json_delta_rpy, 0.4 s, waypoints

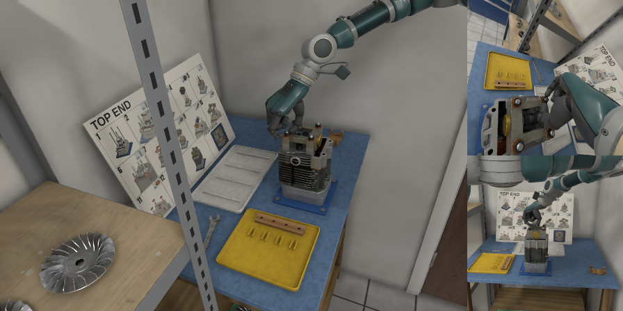R 538 -187 999, 2 3 -100, 56 83 4, 7, tips 17 32 106, 18 63 108, 7 43 74, -10 40 65, -22 39 59. Base. Camera 307 493 1443, 41 -72 -57, -90 -43 -10

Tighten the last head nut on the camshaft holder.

{"arm": {"position": {"x": -1.1, "y": 3.5, "z": 0.5}, "rotation": {"roll": 0.6, "pitch": 0.2, "yaw": 38.8}, "thumb": {"thumb_x": -0.1, "thumb_y": 0.0, "thumb_z": 0.0}, "index": {"index_x": 0.7, "index_y": -1.4, "index_z": -0.2}, "middle": {"middle_x": -0.1, "middle_y": -0.1, "middle_z": 0.7}, "ring": {"ring_x": 0.4, "ring_y": -0.2, "ring_z": -0.7}, "little": {"little_x": 1.2, "little_y": 0.0, "little_z": 0.7}}, "base": {"forward": -0.1, "left": -0.1, "turn_left": -0.1}}
